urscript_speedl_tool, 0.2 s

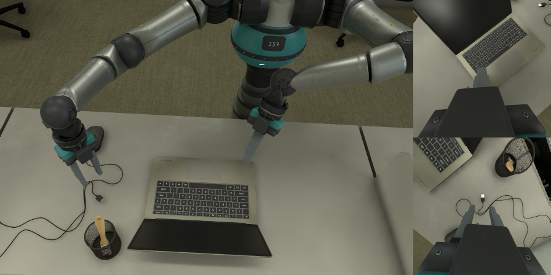R -269 755 419, 7 99 -10, -68 -2 -73, 35. L 142 748 479, -31 86 -42, -81 0 59, 0. Camera 880, 3 81 59, 100 -4 0

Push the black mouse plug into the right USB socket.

speedl(in_tool([-0.009, 0.052, -0.026, 0.03, -0.06, -0.28]), a=5) # right
rq_move(143) # right
speedl(in_tool([-0.014, 0.050, -0.028, -0.02, -0.02, 0.03]), a=5) # left
rq_move(254) # left
